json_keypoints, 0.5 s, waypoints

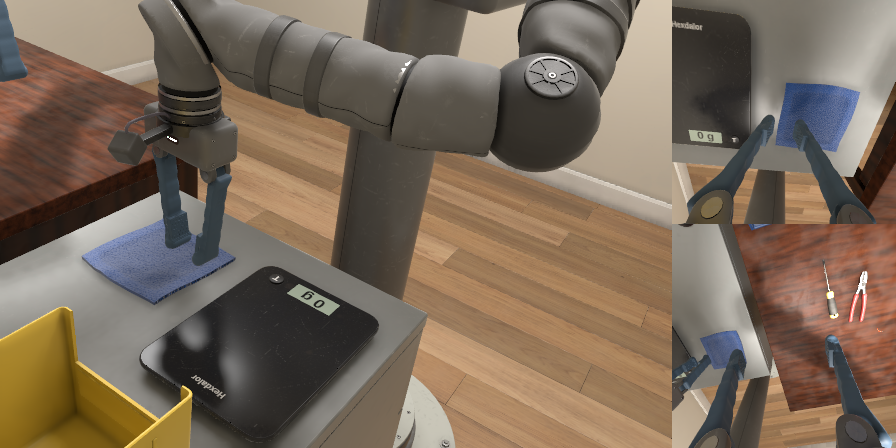R 518 -280 934, 0 0 -100, 0 -100 0, 124. L 446 4 776, 0 1 -100, 0 -100 -1, 30. Camera 857 469 1202, -71 -46 -53, -60 79 12
{"right": {"points": [517.7, -279.9, 1054.3, 517.8, -208.0, 934.2, 517.8, -352.0, 934.3]}, "left": {"points": [446.3, 3.7, 896.3, 445.9, -20.9, 776.1, 445.8, 29.6, 776.4]}}

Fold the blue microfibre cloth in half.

{"right": {"points": [517.6, -280.1, 1054.3, 517.7, -208.1, 934.3, 517.7, -352.1, 934.3]}, "left": {"points": [444.7, 8.4, 856.4, 445.0, -16.8, 736.4, 444.9, 33.6, 736.4]}}
